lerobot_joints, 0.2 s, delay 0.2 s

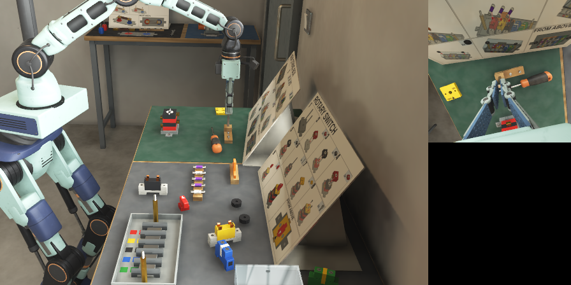R joints -25 50 2 66 -2 64 9, 595 272 97, 0 0 -100, 30 -96 0, 7. Torso joints 367. Base. Camera 956 -1118 681, -25 86 -45, 96 30 2
{"j1.pos": -24.8, "j2.pos": 49.6, "j3.pos": 1.8, "j4.pos": 66.0, "j5.pos": -1.7, "j6.pos": 64.4, "j7.pos": 9.4, "grip.pos": 5, "t1.pos": 366.5, "forward.pos": 0.0, "left.pos": 0.0, "turn_left.pos": 0.0}

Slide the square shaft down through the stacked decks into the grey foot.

{"j1.pos": -24.7, "j2.pos": 47.4, "j3.pos": 1.9, "j4.pos": 64.3, "j5.pos": -1.7, "j6.pos": 68.2, "j7.pos": 9.2, "grip.pos": 0, "t1.pos": 366.6, "forward.pos": 0.0, "left.pos": 0.0, "turn_left.pos": 0.0}
